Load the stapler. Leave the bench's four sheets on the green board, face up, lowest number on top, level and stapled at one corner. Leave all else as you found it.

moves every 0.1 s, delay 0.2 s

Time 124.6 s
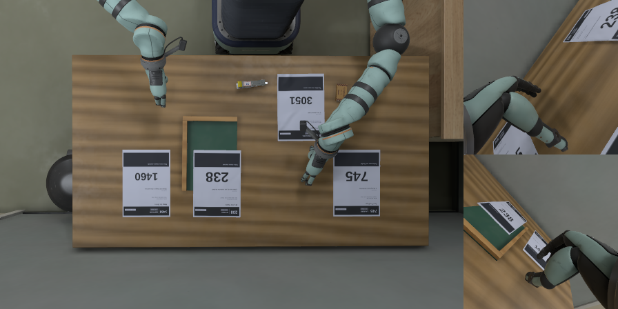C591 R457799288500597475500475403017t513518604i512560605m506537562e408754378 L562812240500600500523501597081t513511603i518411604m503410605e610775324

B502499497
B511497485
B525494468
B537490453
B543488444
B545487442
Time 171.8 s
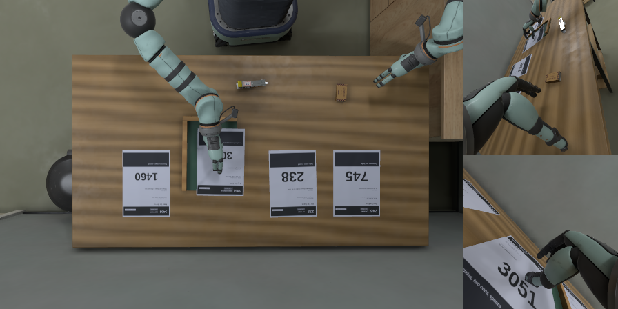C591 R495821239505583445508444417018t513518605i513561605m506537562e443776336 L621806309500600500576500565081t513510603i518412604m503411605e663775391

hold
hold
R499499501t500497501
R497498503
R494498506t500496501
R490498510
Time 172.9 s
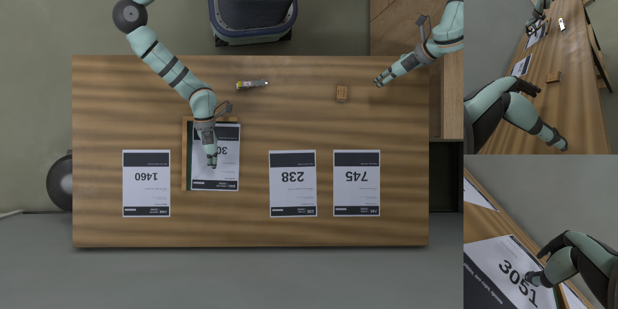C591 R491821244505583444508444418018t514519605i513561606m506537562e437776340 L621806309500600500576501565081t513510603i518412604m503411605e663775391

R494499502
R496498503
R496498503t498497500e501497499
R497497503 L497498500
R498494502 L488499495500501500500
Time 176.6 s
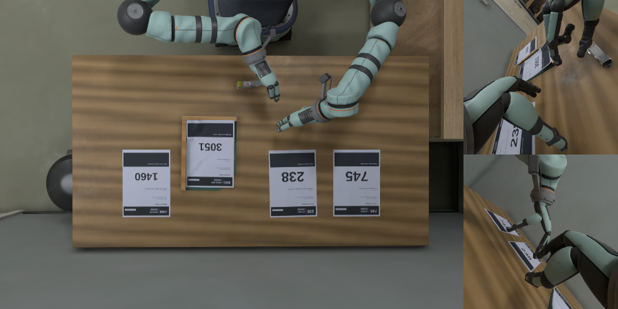C591 R533805290523583449534444424019t513518604i513561606m506537562e442767337 L552810274500600500590500543081t513510603i518412604m503411605e610781343

R464499462500509500500e492499505
R464498461499509500500
R464498462499509500500
R464499462500509500500
R465500462500508500500
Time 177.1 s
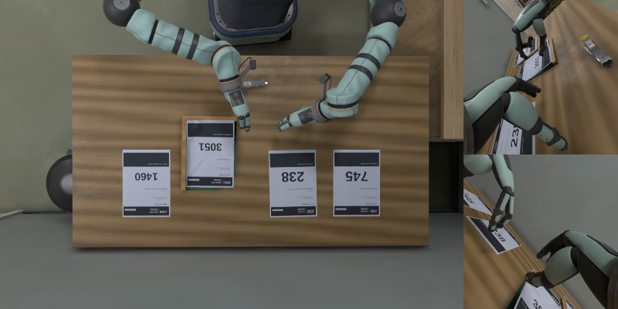C591 R513805268515583446521444420019t513518604i513561605m506537562e435765342 L552810274500600500590500543081t513510603i518412604m503411605e610781343

R467503462499508500500e507504495
R473513462499506501500
R481522463499504501500
R489527472
R495527483
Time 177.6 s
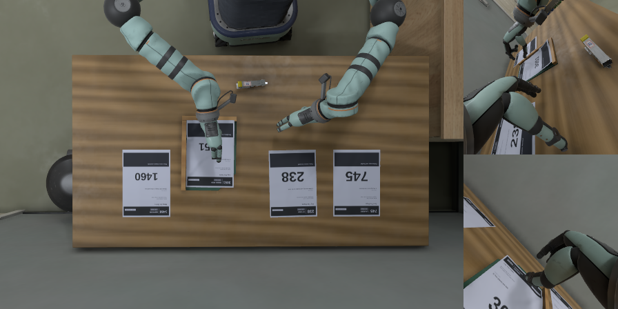C591 R494808246507583445510444418019t513518604i513561606m506537562e436768341 L552810274500600500590500543081t513510603i518412604m503411605e610781343

R499520493
R501512500
R502505502
R502502502500500500500
R501499500
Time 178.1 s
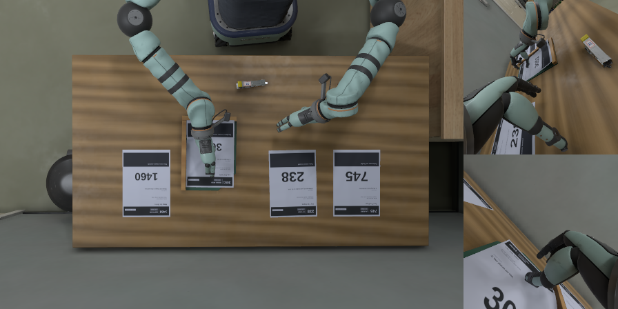C591 R490820237506583444508444418018t513518604i513561606m506537562e441777337 L552810274500600500590500543081t513510603i518412604m503411605e610781343

hold
R501499499
R500499498
R500498499
R501495500
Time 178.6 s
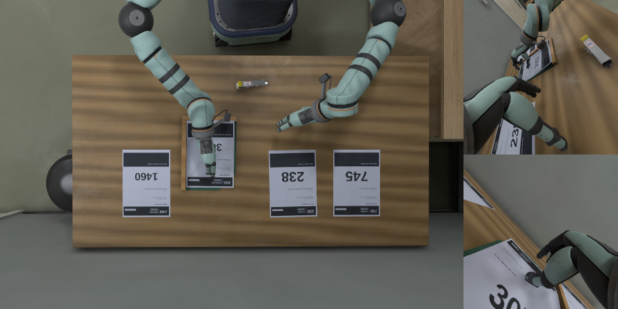C591 R490821236506583444508444418018t512518604i513561606m506537562e442778337 L552810274500600500590500543081t513510603i518412604m503411605e610781343

R501488502t500499500e503492498
R500481506
R500479519500501500500
R500481533500503500500
R499484545500503500500
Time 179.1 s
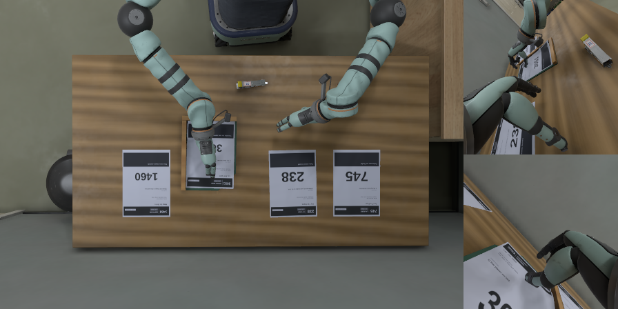C591 R490817236506583444508444418019t513518604i513561606m506537562e441774337 L552810274500600500590500543081t513510603i518412604m503411605e610781343

R499487551500504500500e477489516
R499489554500504500500e481489515
R500490553501504500500
R500491546501503500500
R500493535500503500500
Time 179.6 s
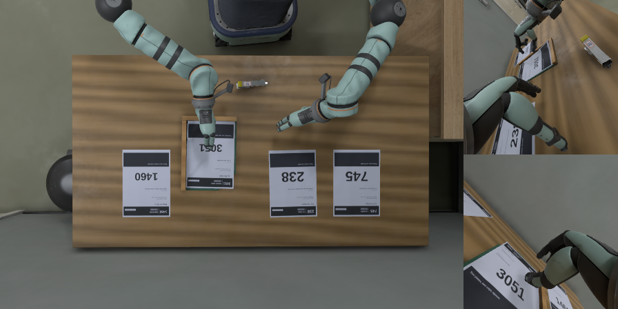C591 R489810260502582443503443418019t513517604i513561605m506537562e428768346 L552810274500600500590500543081t513510603i518412604m503411605e610781343

R500496520
hold
hold
hold
hold
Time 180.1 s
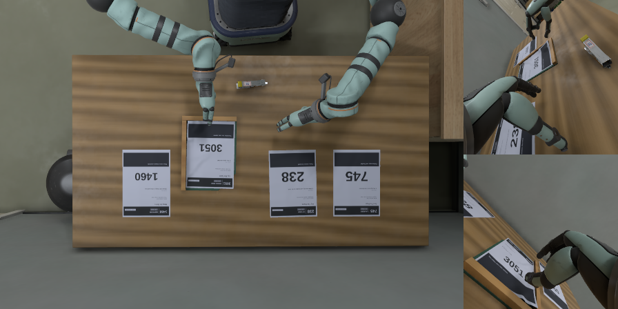C591 R489807275500582443499443418019t513517604i513561605m506537562e423767351 L552810274500600500590500543081t513510603i518412604m503411605e610781343

R500498502
B503498497
B510493487
B520485473
B530477460
B538471449
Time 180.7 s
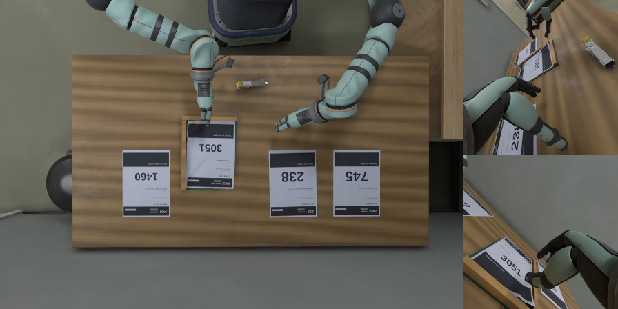C591 R486806274499582443498443418019t513517604i513561606m506537562e420766351 L549809272500600499591501542081t513510603i518412604m503411605e607781340

B544466440
B548463435
R500497503500500500500 B548462434
B547463436
B543466441
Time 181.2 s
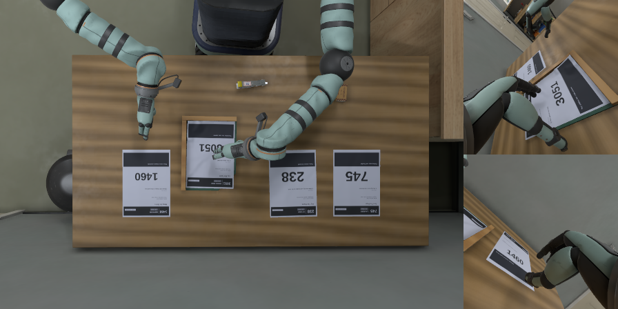C591 R438808263488583445482444419019t513517604i513561606m506537562e390767352 L499810249500600500597500523081t513510603i518412604m503411605e570781305

B537471450
B529477461
B519485474
B509493487
hold
